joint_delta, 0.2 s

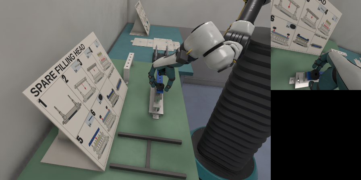R joints 42 0 63 -37 -101 81, 563 -333 135, -1 1 -100, 1 -100 -1, 35, tips 14 21 125, 23 72 126, 6 71 125, -10 42 58, -22 41 53. Torso joints 436. Base. Camera 1023 -122 470, -66 -46 -59, -60 79 6

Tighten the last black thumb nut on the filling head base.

R414524664588599224498t501501500i500499499m501500500r500499505l501500503 B500500500
